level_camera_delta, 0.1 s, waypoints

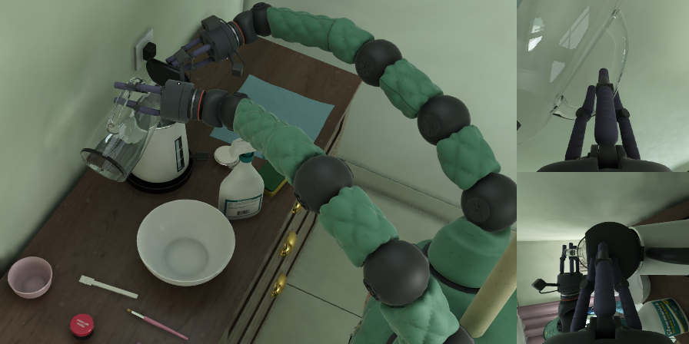R -72 1245 1281, -82 16 -55, -22 80 56, 22. L -171 1163 1108, -98 3 18, -18 -30 -94, 28. Camera 2338, 8 78 62, 100 -10 0

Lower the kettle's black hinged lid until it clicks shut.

R500502500501500500479 L488516476521500490472
